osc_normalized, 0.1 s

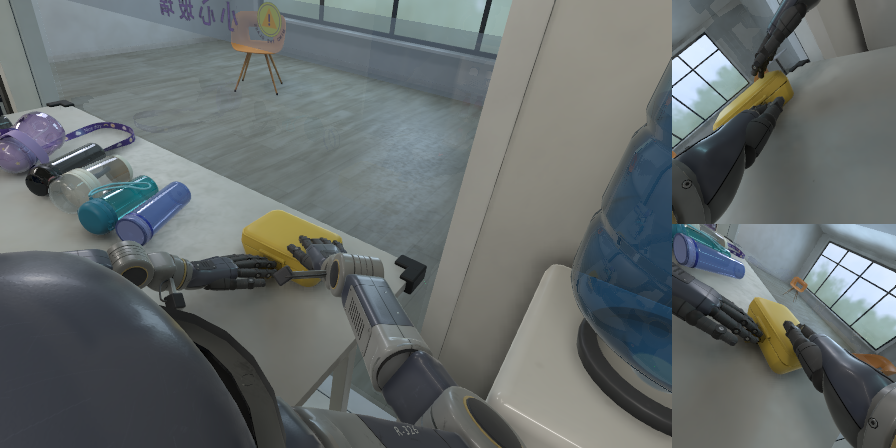R 594 77 49, 13 28 -95, 65 70 30, 24, tips 55 104 74, 27 143 97, 4 143 112, -17 142 101, -39 123 85. L 507 201 -14, 30 -16 -94, -90 27 -34, 28, tips 55 -104 74, 27 -141 100, 4 -153 102, -18 -144 97, -40 -123 85. Camera 80 -294 616, 70 45 -55, 58 -81 8

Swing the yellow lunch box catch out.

[-0.080, -0.074, -0.007, 0.000, 0.000, 0.000, 0.43, 0.000, 0.000, 0.000, 0.000, 0.000, 0.000, 0.000, 0.029, -0.029, 0.000, 0.000, 0.000, 0.000, 0.000, 0.000, 0.000, 0.003, 0.015, 0.004, -0.005, -0.001, 0.42, 0.000, 0.000, 0.000, 0.000, 0.000, 0.000, 0.000, 0.000, 0.000, 0.000, 0.000, 0.000, 0.000, 0.000, 0.000]
